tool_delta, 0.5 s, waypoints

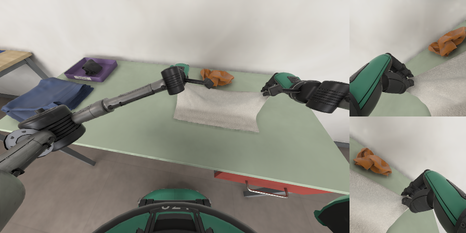R 387 332 386, 7 91 41, 15 -41 90, 0, tips 14 37 124, 22 51 126, 2 50 126, -12 47 122, -28 49 109. L 40 333 448, 7 91 41, -16 42 -89, 0, tips 16 -40 125, 21 -55 127, 4 -50 126, -13 -47 122, -28 -49 109. Base. Head 0 46. Camera 1289, 0 80 60, 100 0 0

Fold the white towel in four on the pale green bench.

R500506522494500500500t508544474i496473486m504486492r500500500l500500500 L500494523506500500501t506456473i498528486m501515492r500500500l500500500 B500500500
